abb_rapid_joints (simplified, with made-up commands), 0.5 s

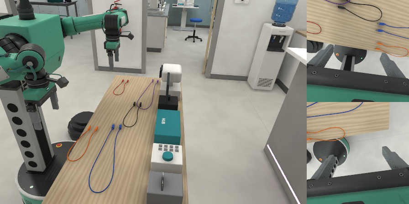R joints -58 83 78 120 97 -108 24, 379 -526 1135, 0 1 -100, 0 -100 -1, 110. L joints 100 14 -84 100 -79 96 -93, 500 -38 1149, 0 0 -100, 0 -100 0, 110. Torso joints 685. Base. Camera 775 -1107 1573, -5 85 -52, 100 8 4
T_ROB_R: MoveAbsJ [-58.4,83.0,77.7,119.6,96.7,-108.2,24.2], v10, fine, tool0;
T_ROB_R: g_MoveTo 110.0;
T_ROB_L: MoveAbsJ [100.1,14.5,-84.4,100.2,-78.9,96.2,-93.2], v10, fine, tool0;
T_ROB_L: g_MoveTo 110.0;
Set_torso [684.9];
Set_base [0.0,0.0,0.0];

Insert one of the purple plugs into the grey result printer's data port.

T_ROB_R: MoveAbsJ [-53.1,82.7,70.3,119.7,96.6,-104.1,24.9], v60, fine, tool0;
